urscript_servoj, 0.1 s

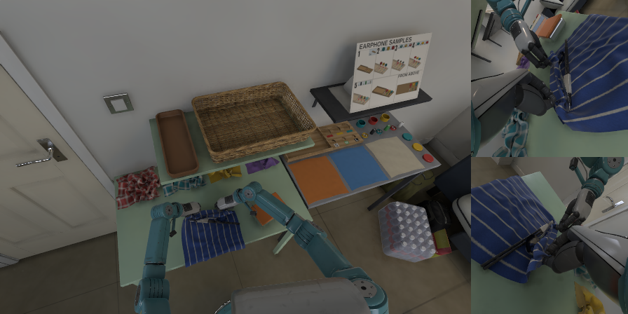R joints 53 12 -47 62 66 -59 -60, 579 -40 29, 17 3 -99, 16 99 6, 0, tips 15 47 121, 21 57 125, 4 52 122. L joints 50 11 -28 58 60 -68 -72, 598 105 30, 18 -3 -98, -17 98 -6, 0, tips 13 -49 120, 20 -56 124, 4 -53 123. Torso joints 279. Base. Camera 156 110 1095, 53 -23 -81, -32 -95 6
servoj([0.9330, 0.2127, -0.8172, 1.0811, 1.1543, -1.0252, -1.0410]) # right
rq_move(255) # right
set_thumb([0.015, 0.047, 0.121]) # right
set_index([0.021, 0.057, 0.125]) # right
set_middle([0.004, 0.052, 0.122]) # right
servoj([0.8724, 0.1989, -0.4971, 1.0190, 1.0538, -1.1828, -1.2572]) # left
rq_move(255) # left
set_thumb([0.013, -0.049, 0.120]) # left
set_index([0.020, -0.056, 0.124]) # left
set_middle([0.004, -0.053, 0.123]) # left
set_torso([0.279])
set_base([0.000, 0.000, 0.0000])

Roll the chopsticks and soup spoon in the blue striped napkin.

servoj([0.9216, 0.2261, -0.8181, 1.1199, 1.1409, -1.0160, -1.0267]) # right
set_thumb([0.018, 0.064, 0.112]) # right
set_index([0.020, 0.041, 0.118]) # right
set_middle([0.005, 0.050, 0.121]) # right
servoj([0.8625, 0.2082, -0.4993, 1.0571, 1.0435, -1.1864, -1.2387]) # left
set_thumb([0.018, -0.065, 0.112]) # left
set_index([0.020, -0.042, 0.118]) # left
set_middle([0.005, -0.049, 0.121]) # left
